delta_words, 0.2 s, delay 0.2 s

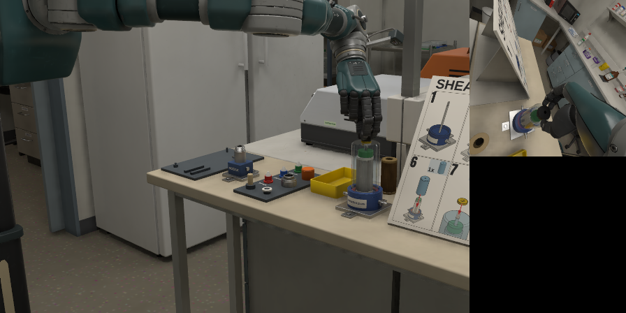R 246 298 1198, 0 100 0, 8 0 -100, 26, tips 10 27 124, 24 68 125, 6 68 125, -10 43 56, -22 42 51. Base. Camera 462, -1 27 96, 100 4 0

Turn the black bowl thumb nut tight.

R left 6 up 41 near 6 ccw 10 open 29t504484500i500516500m500516500r500498505l500498505 B500500500
